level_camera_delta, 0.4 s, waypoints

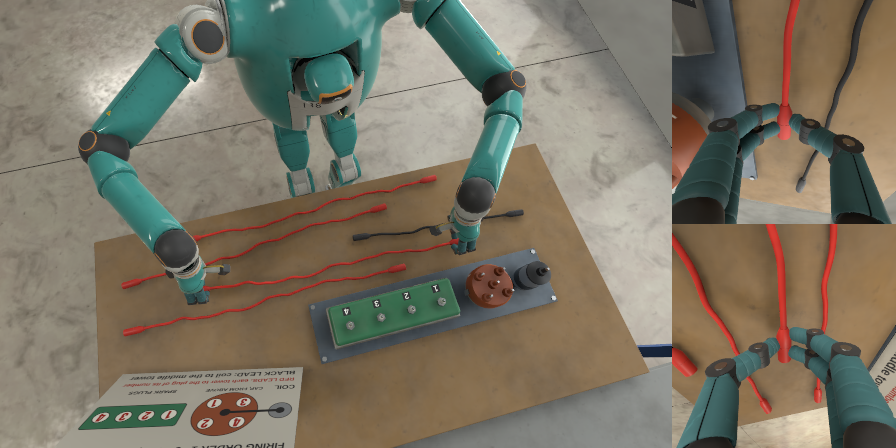R -321 905 163, -11 98 -14, 14 -12 -98, 8, tips 0 -13 144, 12 13 146, -12 12 146. L 314 905 286, 14 99 -9, -24 12 96, 8, tips 0 14 144, 12 -12 146, -12 -11 146. Base. Camera 951, 1 94 34, 100 -1 0

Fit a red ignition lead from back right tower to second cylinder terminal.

R537418501495517474492t500526486i500477489m500479490 L502417496486483522492t500474486i500522489m500521490 B500500500
